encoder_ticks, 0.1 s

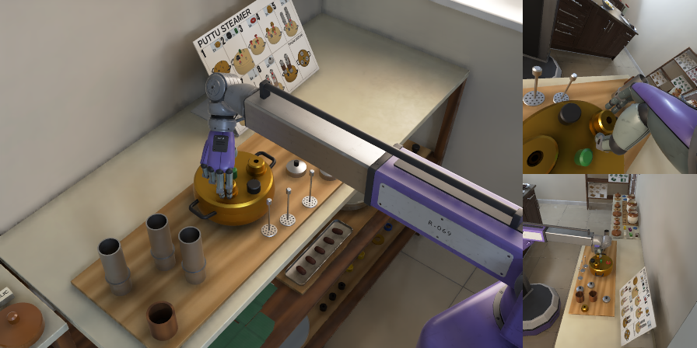R joints -18 88 307 31 -109 -123, 699 300 132, 1 1 -100, -83 55 0, 48, tips 15 16 122, 24 79 123, 6 79 123, -9 31 78, -19 33 70. Torso joints 700. Base. Camera -201 689 1148, 62 -33 -71, -48 -88 -1
1839,3050,307,2396,803,643,48,15,16,122,24,79,123,6,79,123,-9,31,78,-19,33,70,700,0,0,2048

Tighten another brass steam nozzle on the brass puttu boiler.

1831,3050,319,2368,759,575,36,15,24,122,24,74,123,6,74,123,-9,31,78,-18,33,71,700,0,0,2048
